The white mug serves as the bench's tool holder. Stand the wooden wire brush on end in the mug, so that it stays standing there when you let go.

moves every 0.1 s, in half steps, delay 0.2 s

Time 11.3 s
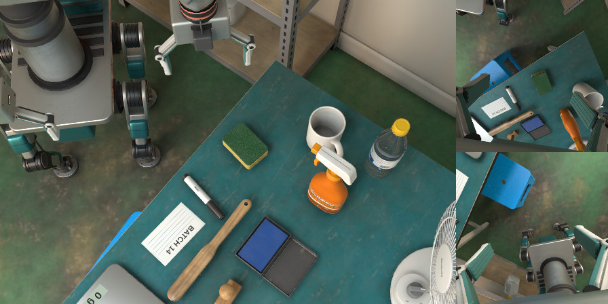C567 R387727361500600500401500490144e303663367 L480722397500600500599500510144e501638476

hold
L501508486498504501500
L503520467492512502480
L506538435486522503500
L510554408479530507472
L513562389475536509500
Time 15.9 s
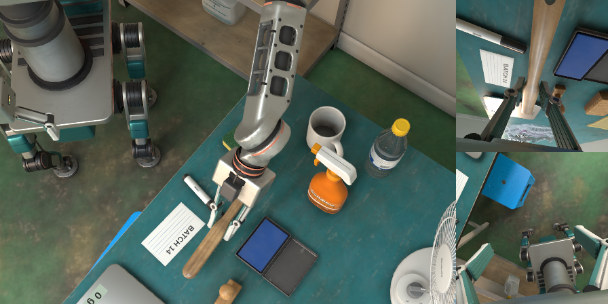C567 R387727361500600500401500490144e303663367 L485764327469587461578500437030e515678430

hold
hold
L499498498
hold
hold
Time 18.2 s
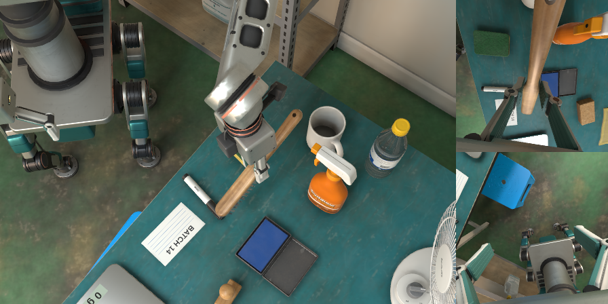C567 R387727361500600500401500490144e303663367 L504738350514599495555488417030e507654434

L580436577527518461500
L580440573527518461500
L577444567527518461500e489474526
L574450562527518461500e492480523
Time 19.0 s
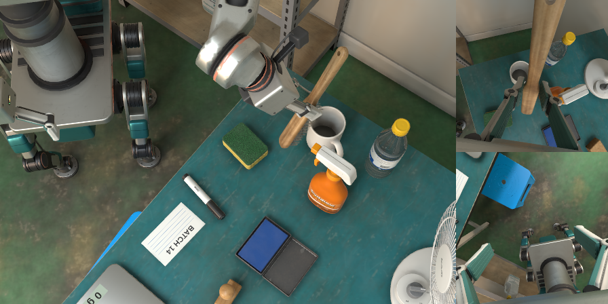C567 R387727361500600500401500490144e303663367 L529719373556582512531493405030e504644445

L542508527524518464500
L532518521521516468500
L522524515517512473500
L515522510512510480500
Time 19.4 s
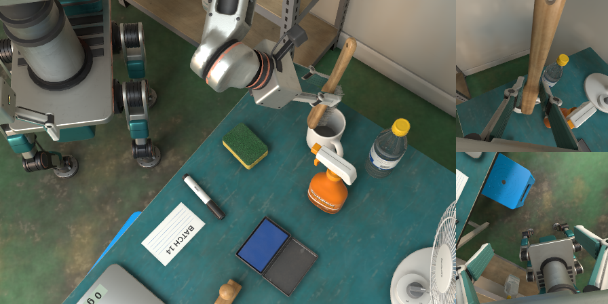C567 R387727361500600500401500490144e303663367 L538719379574565516520501402030e503642445

L508516507
hold
L501504502
L500502500502500499500
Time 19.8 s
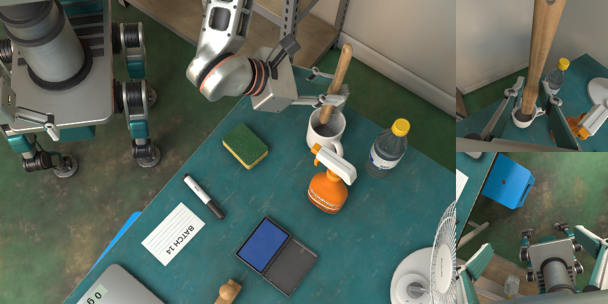C567 R387727361500600500401500490144e303663367 L540722380582556516515506401029e502643441

hold
hold
hold
hold
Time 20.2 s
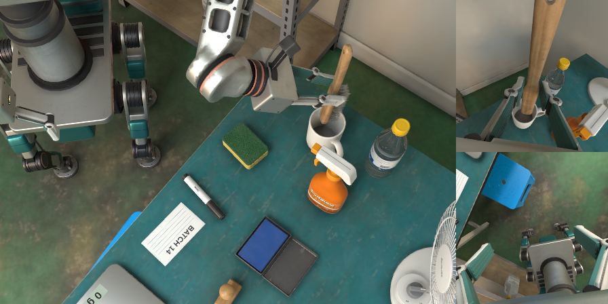C567 R387727361500600500401500490144e303663367 L540723380582555516515506401029e502643441

hold
L501500502
L502500504
hold
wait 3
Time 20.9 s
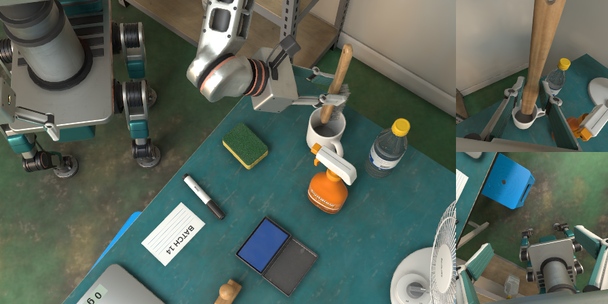C567 R387727361500600500401500490144e303663367 L541723381582555516515506401029e502643441

L499516503499498498500e506510494
L500534504
L500562504501498497500
L501578502
L498590501
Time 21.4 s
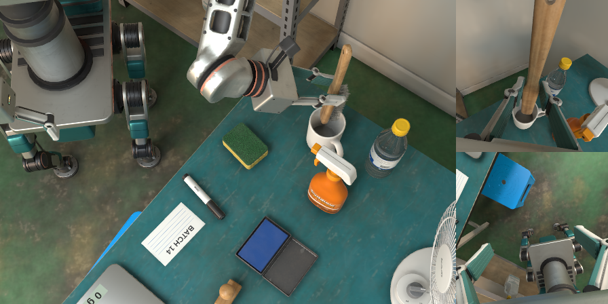C567 R387727361500600500401500490144e303663367 L541725381582555517516506401029e503644440

L498590501
L498582501e513544466
L498570501499500503500
L497554499
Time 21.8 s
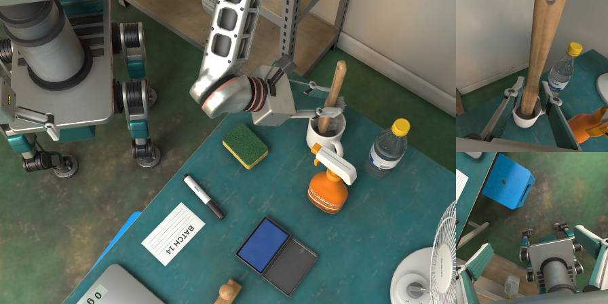C567 R387727361500600500401500490144e303663367 L541738381583553517517506402029e504650433

L498540501
hold
L500510500
hold
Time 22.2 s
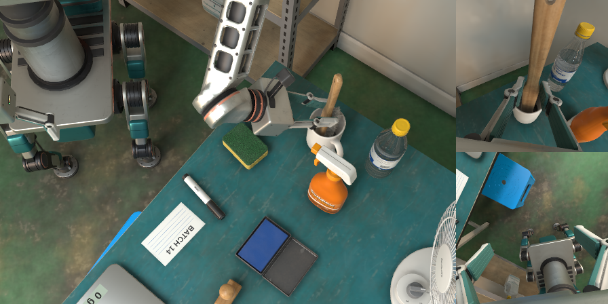C567 R387727361500600500401500490144e303663367 L540749381582554517517506402029e505655428

hold
hold
L500502500
L500506500
L500512500
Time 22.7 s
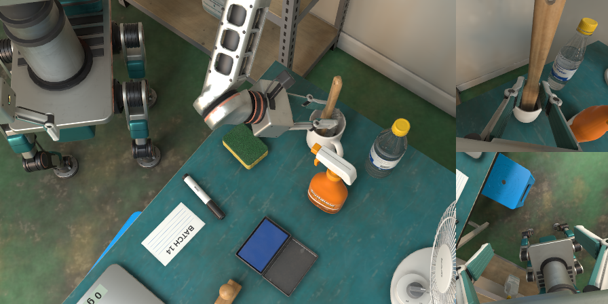C567 R387727361500600500401500490144e303663367 L540750381582555517517506402029e505656428

L500514500
L500514500
L500500500
hold
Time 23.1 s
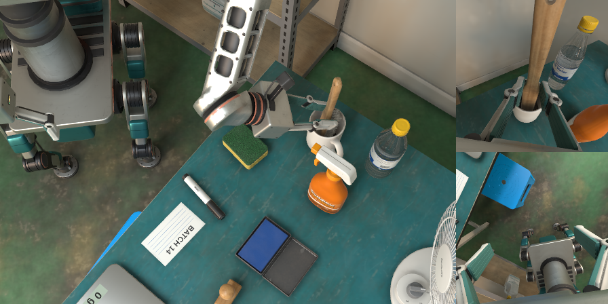C567 R387727361500600500401500490144e303663367 L540751381582554517517506402029e505656427

hold
hold
hold
hold
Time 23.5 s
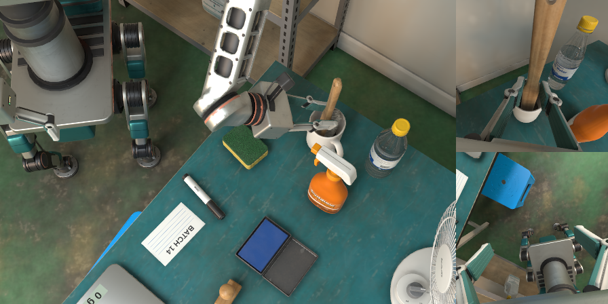C567 R387727361500600500401500490144e303663367 L540751381582554518517507402029e505656427

L500500500500500500530
hold
hold
hold
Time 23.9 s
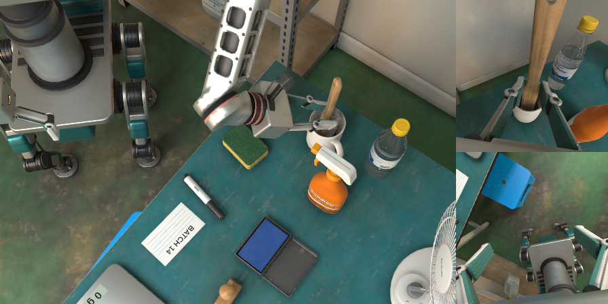C567 R387727361500600500401500490144e303663367 L540751381582554517517506402029e505656427

hold
hold
L493498499499500503500
L480496497498500505500
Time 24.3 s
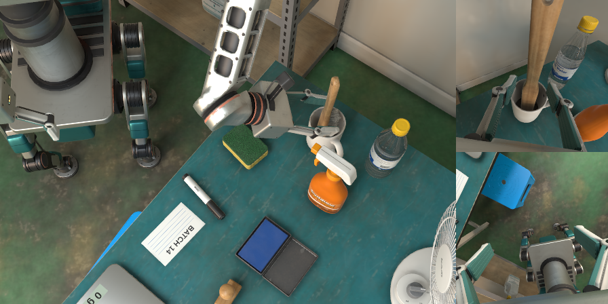C567 R387727361500600500401500490144e303663367 L540751381582554517517506402060e505656427

L459494492498500513500
L438490486496500518500
L423488483496500522500
L415488482495500525500e491478509
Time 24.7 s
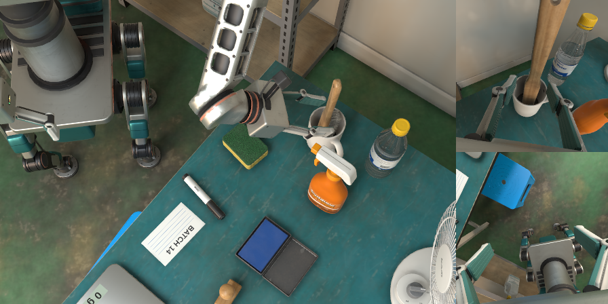C567 R387727361500600500401500490144e303663367 L536750381580558517516506401060e505655428

L423488483495500525500e493484508
L436490487497500520500e498490508
L457494492499500514500e498494505
hold
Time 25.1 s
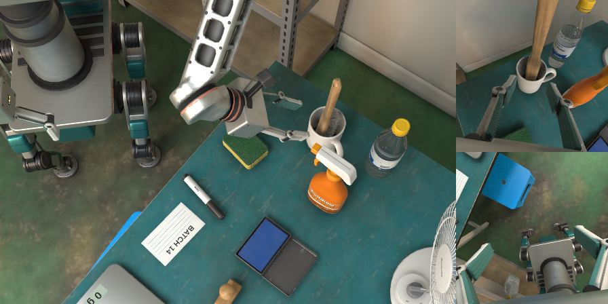C567 R387727361500600500401500490144e303663367 L523748378571568515515505401060e503652429

hold
hold
hold
hold
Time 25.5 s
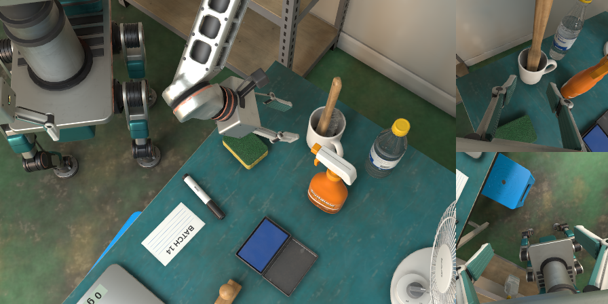C567 R387727361500600500401500490144e303663367 L519748377568572515515506401060e503651429

hold
hold
hold
hold
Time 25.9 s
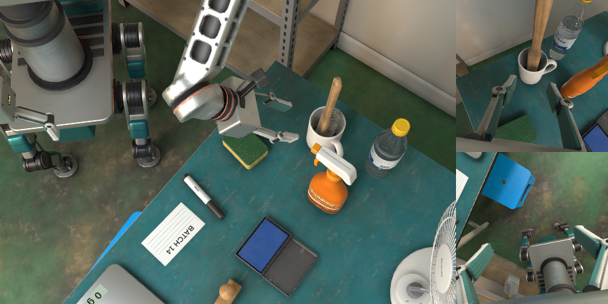C567 R387727361500600500401500490144e303663367 L519748377568572515515506401060e503651429

hold
hold
hold
hold
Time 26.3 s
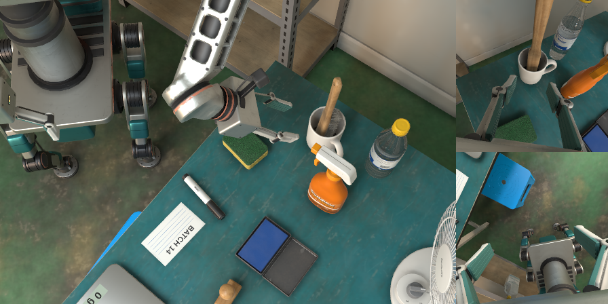C567 R387727361500600500401500490144e303663367 L519748377568572515515506401060e503651429

done
